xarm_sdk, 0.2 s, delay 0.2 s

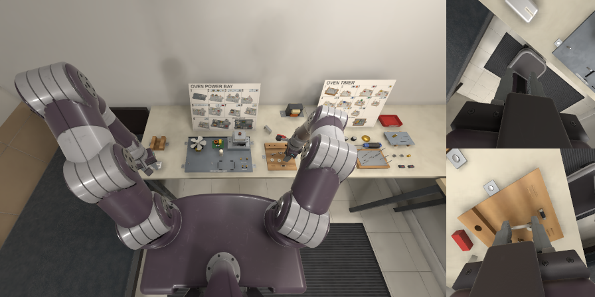R 444 -373 53, 1 -1 -100, -95 31 -1, 39. L 307 326 207, 0 0 -100, 47 -88 0, 29. Base. Camera 9 -2 910, 50 0 -87, -1 -100 0
right.set_servo_cartesian([444.1, -373.2, 53.0, -179.5, -0.1, -108.0])
right.set_gripper_position(350)
left.set_servo_cartesian([307.1, 325.6, 207.1, -180.0, -0.3, 28.0])
left.set_gripper_position(266)
base.move(0.0, 0.0, 0.0)

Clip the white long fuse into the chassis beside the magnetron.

right.set_servo_cartesian([446.4, -318.0, 74.9, -179.8, 0.0, -82.5])
right.set_gripper_position(0)
left.set_servo_cartesian([307.0, 326.1, 206.9, -180.1, -0.2, 28.0])
base.move(-0.1, 0.1, 0.0)
